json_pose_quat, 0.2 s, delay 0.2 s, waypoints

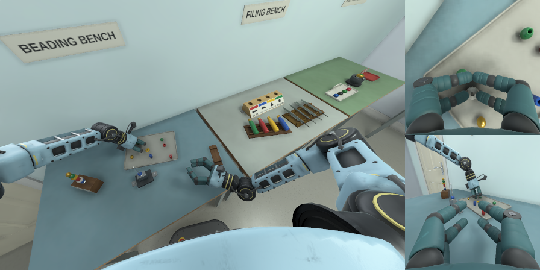R 360 -24 97, 56 83 0, 83 -56 -1, 18, tips 19 -17 132, 19 17 131, -19 17 131, -19 -17 131. L 585 230 8, 29 -23 -93, -61 -79 0, 0, tips 19 7 108, 19 -7 108, -19 -14 109, -19 13 109. Base. Camera 127 -16 617, 59 -13 -79, -21 -98 0
{"right": {"position": [0.360, -0.024, 0.097], "rotation": [0.335, -0.624, -0.330, -0.624], "gripper": 0.018, "thumb": [0.019, -0.017, 0.132], "index": [0.019, 0.017, 0.131], "middle": [-0.019, 0.017, 0.131], "ring": [-0.019, -0.017, 0.131]}, "left": {"position": [0.585, 0.230, 0.008], "rotation": [0.061, 0.929, -0.318, 0.179], "gripper": 0.000, "thumb": [0.019, 0.007, 0.108], "index": [0.019, -0.007, 0.108], "middle": [-0.019, -0.014, 0.109], "ring": [-0.019, 0.013, 0.109]}, "base": [0.000, 0.000, 0.000]}

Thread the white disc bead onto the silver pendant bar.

{"right": {"position": [0.359, -0.023, 0.097], "gripper": 0.020, "thumb": [0.019, -0.018, 0.132], "index": [0.019, 0.018, 0.132]}, "left": {"position": [0.585, 0.230, 0.009], "rotation": [0.061, 0.929, -0.317, 0.180], "thumb": [0.019, 0.005, 0.106], "index": [0.019, -0.003, 0.105], "middle": [-0.019, -0.007, 0.105], "ring": [-0.019, 0.007, 0.105]}}
